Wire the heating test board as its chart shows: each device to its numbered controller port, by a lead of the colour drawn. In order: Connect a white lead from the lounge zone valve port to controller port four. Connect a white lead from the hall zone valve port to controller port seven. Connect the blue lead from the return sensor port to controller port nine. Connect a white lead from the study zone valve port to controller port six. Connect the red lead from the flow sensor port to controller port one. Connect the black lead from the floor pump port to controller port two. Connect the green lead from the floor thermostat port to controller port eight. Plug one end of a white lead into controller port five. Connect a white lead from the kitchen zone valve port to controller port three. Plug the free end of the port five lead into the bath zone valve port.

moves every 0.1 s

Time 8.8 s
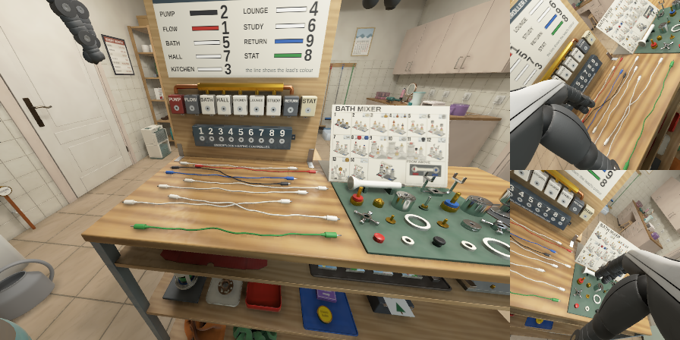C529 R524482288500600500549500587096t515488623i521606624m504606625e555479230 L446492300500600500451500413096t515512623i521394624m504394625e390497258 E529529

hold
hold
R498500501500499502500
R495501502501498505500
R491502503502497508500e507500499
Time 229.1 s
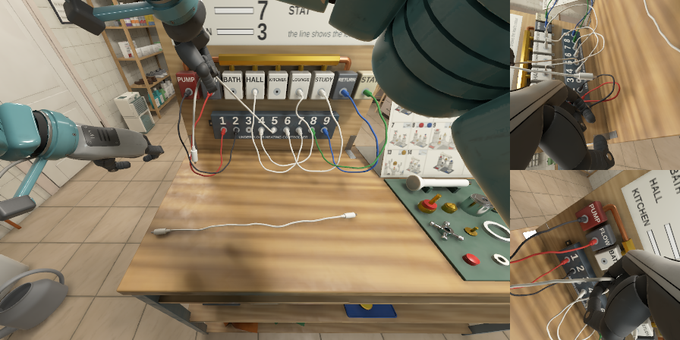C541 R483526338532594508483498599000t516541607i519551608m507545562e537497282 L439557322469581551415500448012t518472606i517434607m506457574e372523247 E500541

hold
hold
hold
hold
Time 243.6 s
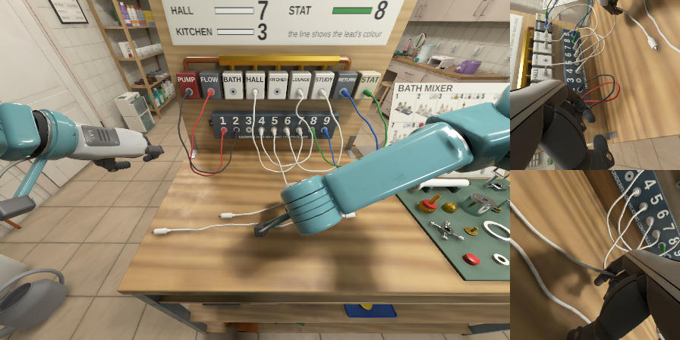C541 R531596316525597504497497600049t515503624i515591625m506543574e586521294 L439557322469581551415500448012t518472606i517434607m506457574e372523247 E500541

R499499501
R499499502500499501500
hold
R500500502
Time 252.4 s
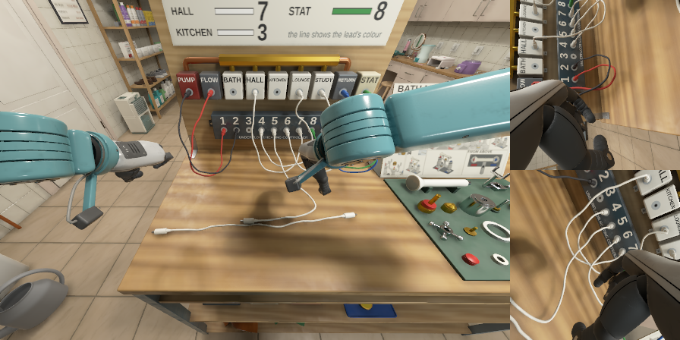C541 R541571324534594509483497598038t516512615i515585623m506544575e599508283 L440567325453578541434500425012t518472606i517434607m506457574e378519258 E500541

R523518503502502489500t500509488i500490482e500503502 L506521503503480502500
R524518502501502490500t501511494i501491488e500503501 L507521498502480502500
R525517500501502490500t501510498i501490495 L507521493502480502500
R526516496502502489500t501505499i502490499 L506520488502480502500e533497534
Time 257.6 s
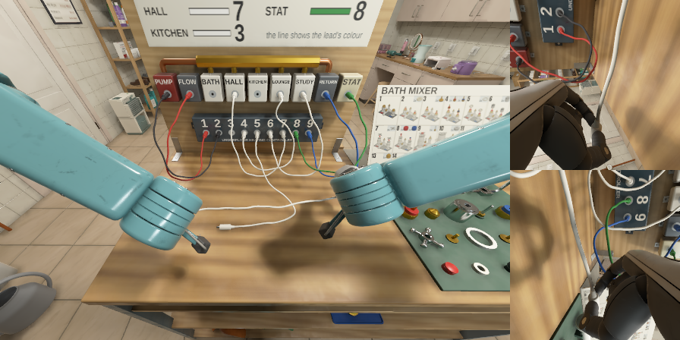C541 R569579318570570509490497599003t517534606i519558608m506545563e601509283 L443579305430571498505503400003t518467606i518442608m506455563e419503287 E500541

hold
hold
hold
hold
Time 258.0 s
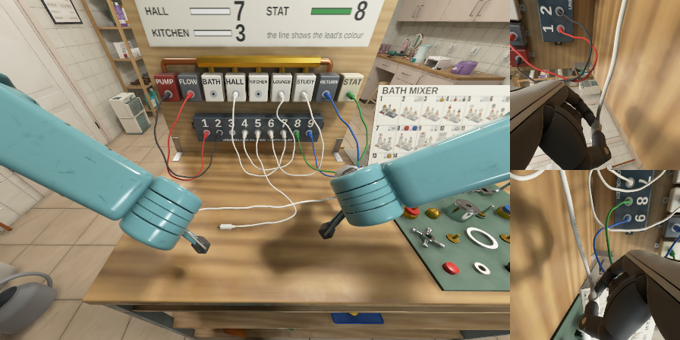C541 R569579318570570509490497599003t517534606i519558608m506545563e601509283 L443579305430571498505503400003t518467606i518442608m506455563e419503286 E500541

R498494500500499500500t500504498i501495497m500500501 L502494501500502500500t499496498i501505498m500500501
R495487501500496500500t500507497i501492496 L505488504500504499500t500493496i502508496
R488478501500492500500t501509496i502490495 L510484507500508498500t500491495i502510494
R481473502500489500500t501510495m500500499 L513484511499512496500t501490495i502511494m500500499
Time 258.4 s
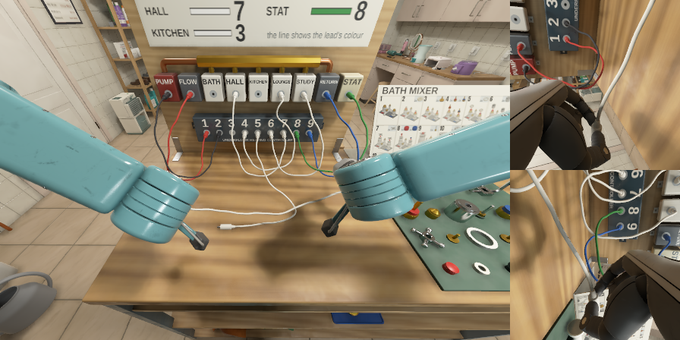C541 R565573318569570515482497598003t517534606i519558608m506545564e601506281 L446574308431572504497503400003t517466606i519442608m506455564e417500284 E500541

R476473503501486501500 L516488514498516495500
R474474504501485501500i501490494 L517492515498517494500
R473475504500484501500e498486491 L518493514498518494500
R473475504500484501500e498487491 L516493513498518494500t501489494i502512493
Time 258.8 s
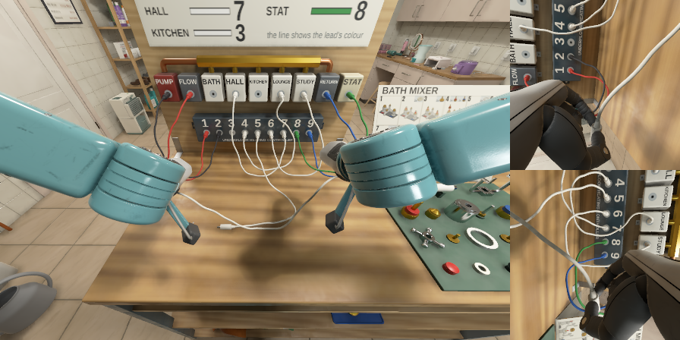C541 R554562320564571530461496592003t517534606i518558608m506545563e600500278 L453571314440578517473500404003t517466606i519442608m506455563e411499280 E500541

R472475504500484501500e499489492 L515493510498519494500i502511494
R472475504500483501500e500491492 L514494508497519494500
R472477505500483501500 L513495505497519495500i503512493
R473478506501484501500t501511494i502489493 L513495504497518496500t501486493i502514492
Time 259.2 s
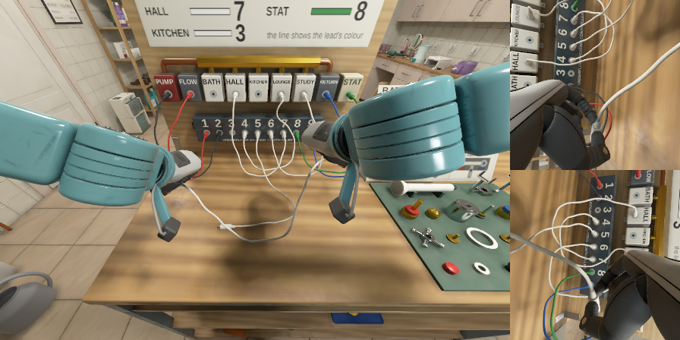C541 R542552323554572544440496580003t517534606i518558608m506545563e600496275 L459569317452583529448499415001t517466606i523443608m506455563e402501276 E500541

R473481509500484501500t501510495i502490494 L515498506497518497500t502485492i501515490
R472485513500483501500 L516501510498519499500t502488494i497512492e492505497
R472489516500483501500t501511494i502489493 L517504512499519500500t504491496i499510494m500499499
R472490517500483501500t501514493i503487492 L517505512500519501500t504490496i500511493
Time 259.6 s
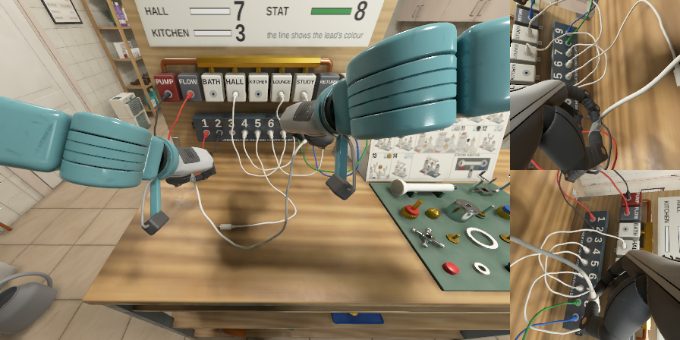C541 R530546329542572556423495564003t517534606i518558608m506545563e599496275 L467569322461584538427498432001t515465605i523443608m506455563e399503275 E500541

R471491518500482502500t501516491i503485490e497505506 L517505512500519501500t504489495i497512492
R471491518500482502500t502518490i504483489e496504506 L517505512500520501500t504492496i498510493
R472491518500483501500t502520488i504481487e494504507 L518505512500520501500t504489495i498511492
R472491519500483501500t503521487i504480486e493506509 L517505512501519501500t505487493i501514490
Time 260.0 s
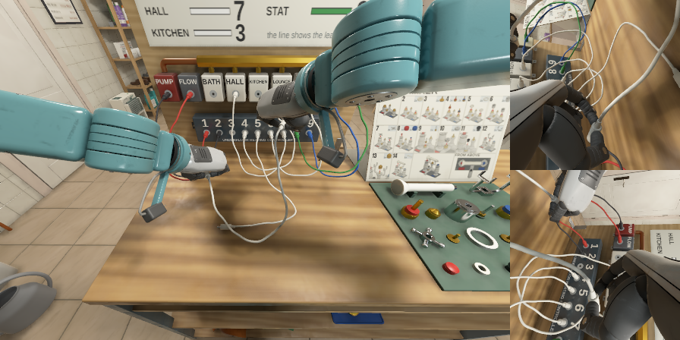C541 R517542336526573564410494543002t517534606i519558608m506545563e597498278 L475571327472583548411496455001t516465606i523443608m506454562e399506277 E500541

R474493521500483501500e494508510 L516505517501519501500t504485492i501516489
R478495524500484501500e494508510 L514505524502518502500t504483491i500517488
R485498529500485501500 L511504535503517502500t504480489i503520486
R491500534500486501500 L508504544504516502500t503479487i504520485
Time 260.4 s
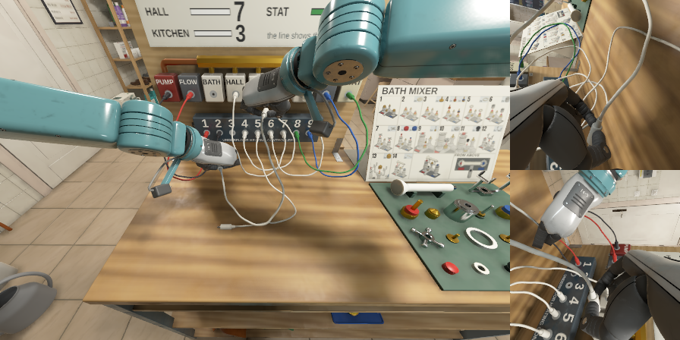C541 R508540348510573567403493522002t517534606i518558608m506545563e594501283 L480573339483581556403494478002t518466607i518443608m506454562e402508280 E500541

R494502537500486501500 L505504551504515501500i505520486
R495503538500487501500 L505503553505514501500
R497503538500488501500 L504501553505513501500
R497502538500489501500 L503501550505512501500
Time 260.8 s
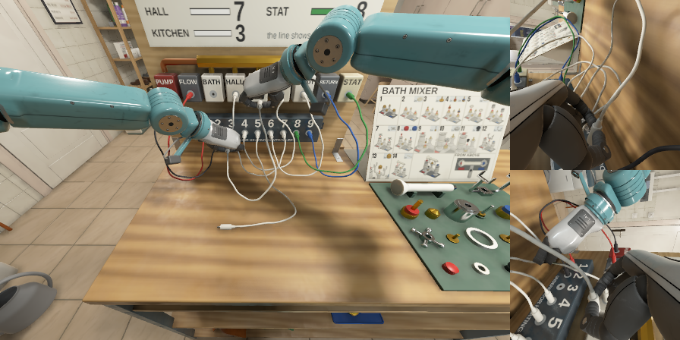C541 R506541363497574567400492504002t517534606i518558608m506545563e590510290 L483574361493577563400493497002t518466607i518443608m506454562e409512287 E500541

R498502535501492500500 L502502543504509501500t502478486i505521486
R498502531501496500500 L501502535503505500500
R500500522 L500500524503502500500
R500499514 L500499515
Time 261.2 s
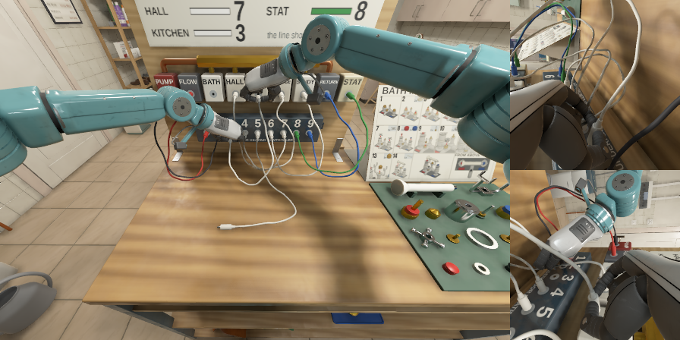C541 R505542375493574567400492499002t517534606i518558608m506545563e582518295 L483574374497575566400493503002t518466607i518443609m506454562e413524293 E500541

R500499507 L500499507
R500500502t503518489i504483488m500501499 Lt502480488i504518488
Rt502514492i503486491m500501498 Lt501484491i503515491m500500499
Rt502510495i502490494 Lt500488494i502511494
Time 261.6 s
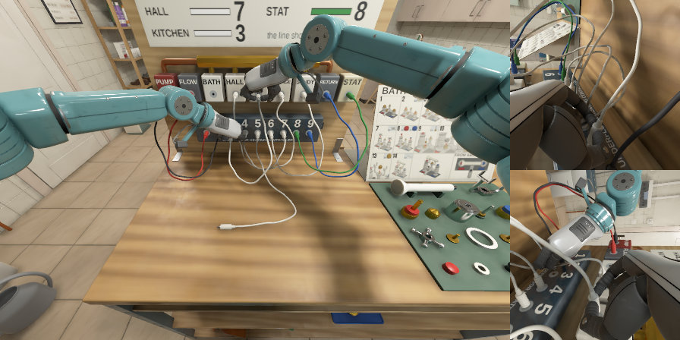C541 R505542376493574567400492499003t517534606i518558608m506546562e581519296 L484574376497575567400493503002t518466607i519443609m506454562e414525294 E500541

Lt501488494
Rm500500501 Lm500500501
hold
R499499500 L499499500
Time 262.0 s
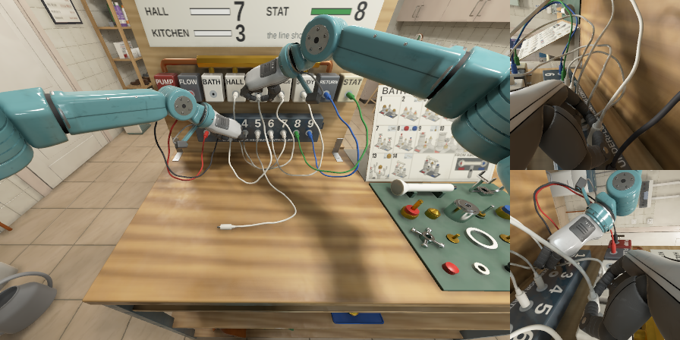C541 R505542376493574567400492499003t517534607i518558608m506546562e581519296 L484574375497574567400493503002t518466607i518443609m506454562e414525294 E500541

Re498496499 Le500495499
hold
hold
hold
hold
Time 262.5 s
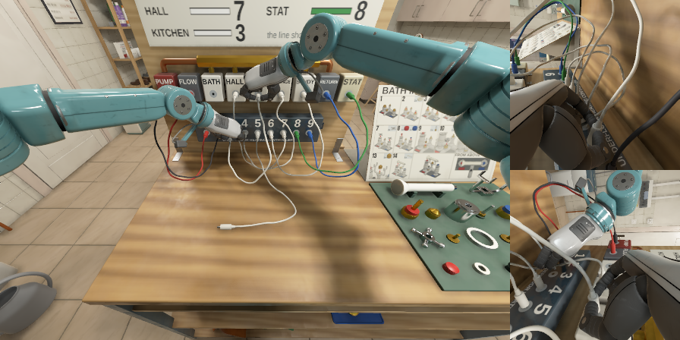C541 R505541376493574567400492499003t517534607i518558608m506546562e581518295 L483574375497574567400493503002t518466607i518443609m506454562e414524293 E500541

R500500501 L500500501496500500500
R501500503500499500500 L501500503492500500500
R501501505 L501501505488501500500
R501501506 L501501506486501500500t501487493i502512493
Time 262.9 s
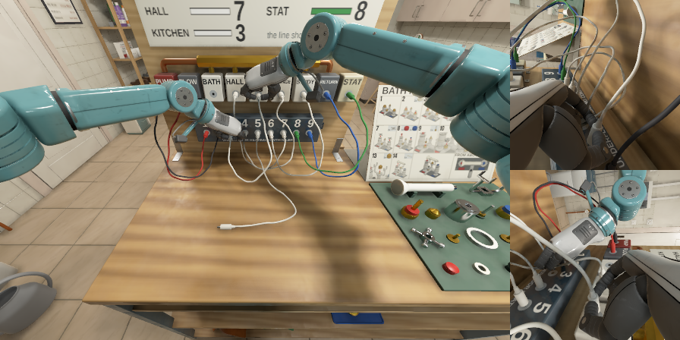C541 R505541377493574567400492498003t517534607i518558608m506546562e580519296 L483574376497581559400493504002t518466607i518443609m506454562e418526295 E500541

R500501506 L501501506488501500500
R500501505 L501500506492501500500t501485491i503514491
R500501505 L501500505t502483490i504516490
R501500505 L500500504t502487493i503513492
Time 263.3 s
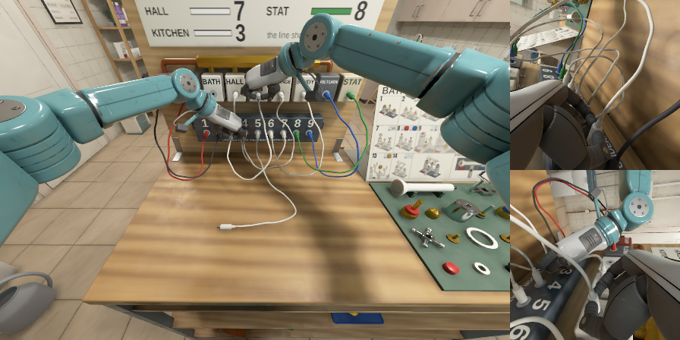C541 R505542379493574567400492498003t518534607i518558608m506546562e578520296 L484575378498588548400494507002t518466607i518443609m506454562e426529298 E500541

R501500505t500511494i502489493 L499501504t501488494i502511493
R501501505t501514493i503487492 L499501504t501487494i502512493
Rt500516491i503485490 L499501504t501485492i503514491
Rt501518490i504483489 Lt502483491i504516490
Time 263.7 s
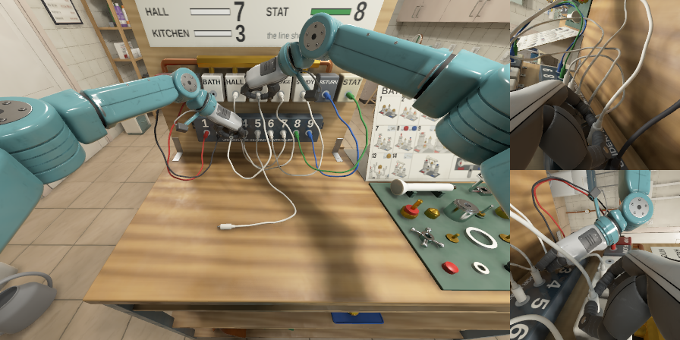C541 R505542380492574567400492498003t518534606i518558608m506546562e577520297 L484575379498587548400494507002t518466607i518443609m506454562e427529299 E500541

Rt501520488i504481487 Lt502481489i504518488
R500501503499500500500t501522487i504480486 Lt502479487i504519487
Lt502477485i505521485
hold
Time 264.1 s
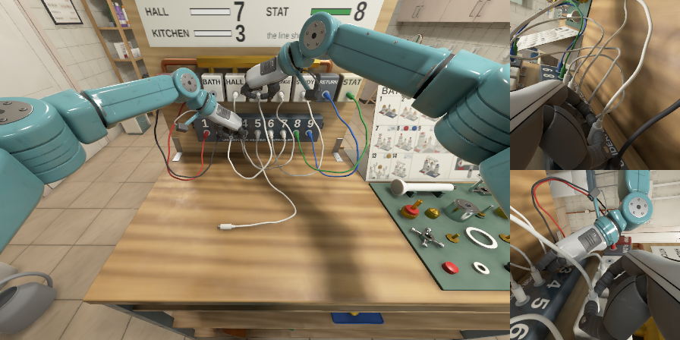C541 R505541380492574567400492498003t518534606i519558608m506546562e577520297 L484575379498587549400494507002t518466607i519443608m506454562e427529299 E500541

hold
hold
L499501503505499500500
R500502504 L499501503509499500500
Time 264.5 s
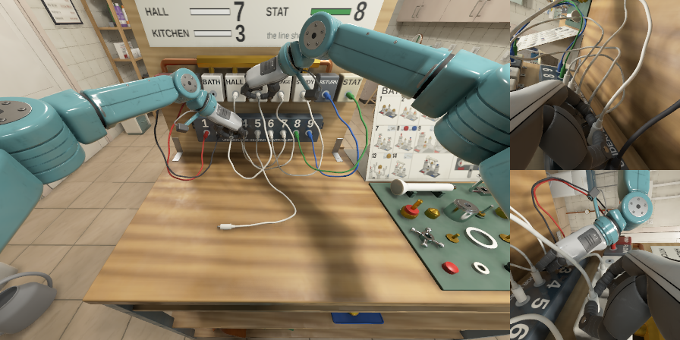C541 R505542380492574567400492498003t518534606i519558608m506546562e577520297 L484575379498586550400494506002t519466607i518443608m506454562e425529298 E500541

R501502506 L498501505508500500500
R501502508 L498500507
L498500507
hold
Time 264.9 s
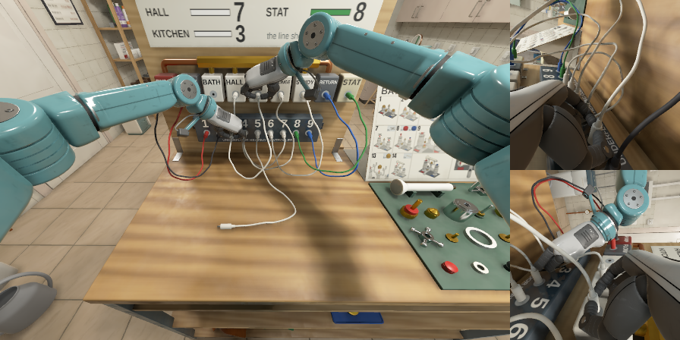C541 R505542381492574567400492497003t518534606i519558608m506546562e576521298 L484575380498583556400493506002t519466607i518443608m506454562e423529298 E500541

hold
hold
hold
hold
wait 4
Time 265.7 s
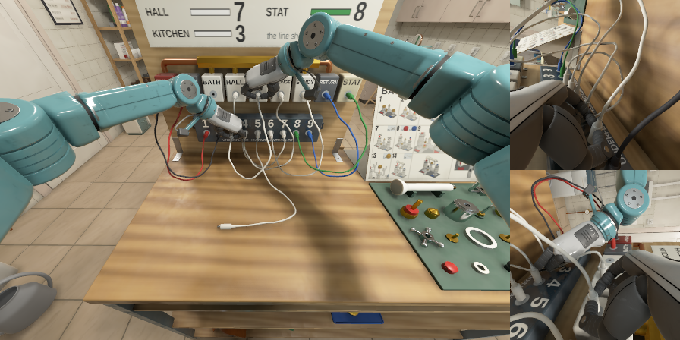C541 R505542381492574567400492497002t518534606i519558608m506546562e576521298 L484575380498583556400493506002t519466607i518443608m506454562e423530298 E500541

R502502506 L498499506
R502503507 L498499508
R502503509 L497499510
R502503511 L497500512
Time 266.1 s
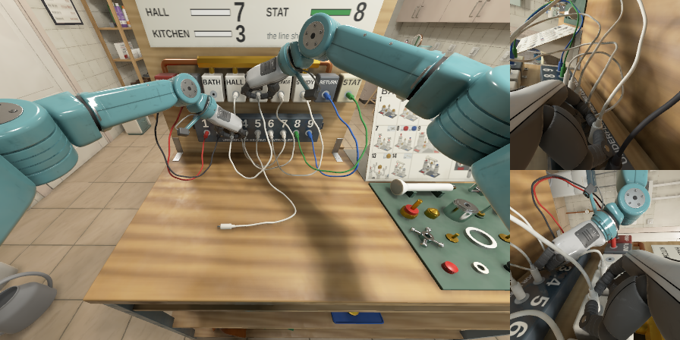C541 R505542382492574567400492497002t518535606i519558608m506546562e575521298 L484575380498583556400494507002t520466607i518443608m506454562e424530298 E500541

hold
L497500508
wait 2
Rt501516491i503484491 Lt501478486
R502503508t500506497i501494497 Lt500483490i503515490m500501503
R502502507t500499500i500501500 L498500507t499493496i501504496m500501506
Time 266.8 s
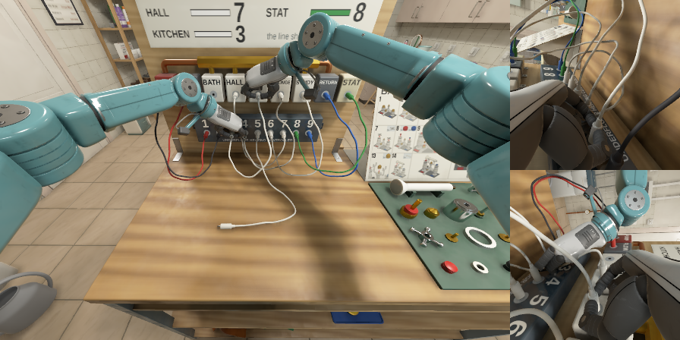C541 R505542382492574567400492497002t519535606i519558608m506546562e574521298 L484575382498583556400494507002t520466607i519443608m506454562e425530299 E500541

R502502506 L498500506t498501500i499496499m500502509
R501502504500500500500t500498501i500502500 L498500504t498503500i499495500m500500507
R500502500t500498501 L499500501500500500500t497503500i499496500
R500500498i500501500 L500501498t498503500m500500502
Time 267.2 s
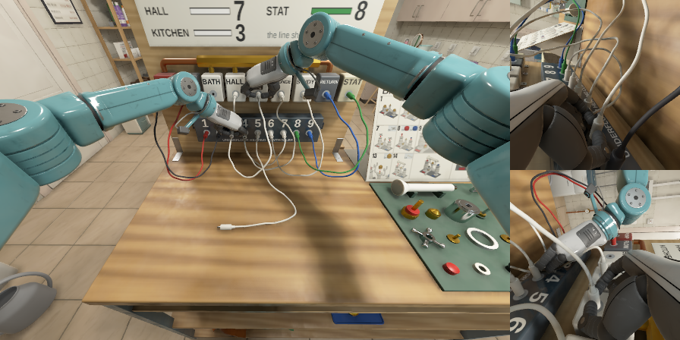C541 R506542383492574567400492497005t519533607i519560608m506546562e574521298 L484574382498583556400494506005t518467606i518439607m506456571e425530298 E500541

R500499497t500499500 L501501497m500500502
R499498496t500501500 L501500497t499502501
R499496495 L501497496t500502501i500499501m500500502
R500493493i499501500m500499503 L501493493
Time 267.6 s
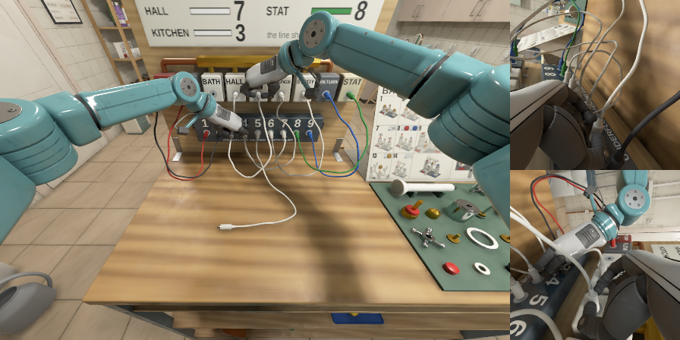C541 R505541381492574567400492497006t519532607i519561608m506546562e576520297 L484574380498583556400494506007t516469606i518437607m506456573e424529298 E500541

R502490489t499498500i499503500 L500488489t501504500i500497500e491487496
R506489479500503500500t499495500i499505500m500499505 L498481482500499500500t501503500e484479491
R510489469500506500500m500500506e531477484 L497475474499498500500e479475487
R515490459500509500500m500500506e537471477 L495469466499497500500e475471482
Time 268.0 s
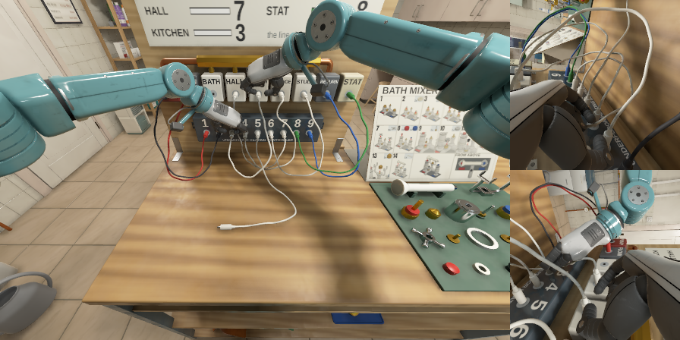C541 R508537373495574567400492501011t518529607i517565608m506544568e584515293 L483567373497583556400493505011t517472607i518435607m506456574e417522294 E500541

R518492452499510500500m500500505e538470472 L494466461500496500500e475468478
R520494449499511500500m500499504e535473470 L494466460500495500500e476467475
R520495451499510500500e530477470 L495470460500494500500e480469474
R521497459499509500500 L497480464500491499500e485471475
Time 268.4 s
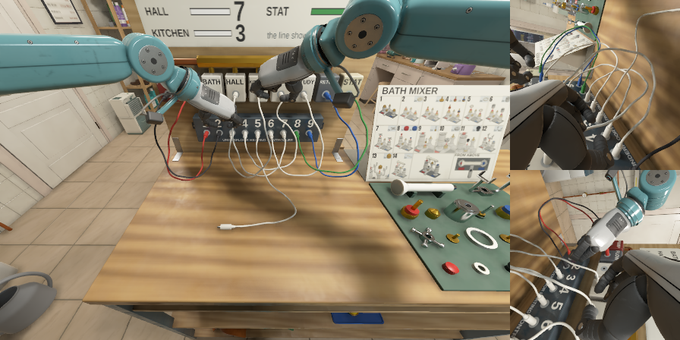C541 R516534353505573568402492516012t518528607i517566608m506543573e599503281 L481553357493582556400494498012t517472607i518434607m506456574e407508284 E500541

R522501468499507500500m500500501 L499493467500488499500
R524504478499504499500 L501506472501484500500
R525506485499502499500 L502516475502482500500e504481489
R526507488499502499500 L504520475502481499500e506491497
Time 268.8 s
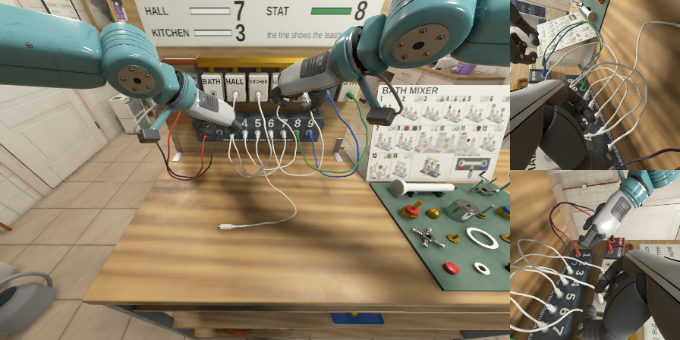C541 R526535343510574567403492523012t518528607i517566608m506543574e608503273 L480554345482581556403494477012t517472607i518434607m506456574e406498276 E500541

R525507488499502498500 L503520475502480499500e505501504
R525508488499502498500 L503519476502480500500e509502508
R526507488 L504519476503480500500e515500510
R526507488499502499500 L504520476503481500500e522497511
